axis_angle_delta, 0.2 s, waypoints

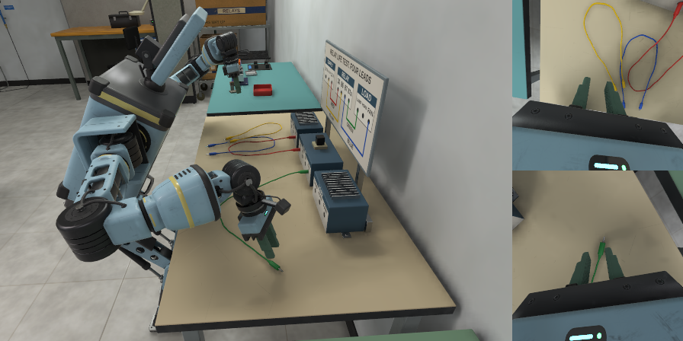R 485 -502 909, 32 -13 -94, -38 -92 0, 28. L 411 345 1054, 18 0 -98, 0 -100 0, 28. Base. Camera 436 -1037 1467, 3 85 -53, 100 -5 -3

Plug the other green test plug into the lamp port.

right position: 0.3 0.0 -0.2; rotation: 0.00 0.00 -1.00 2.5
left position: 0.0 0.0 0.0
base: 0.0 0.0 0.0
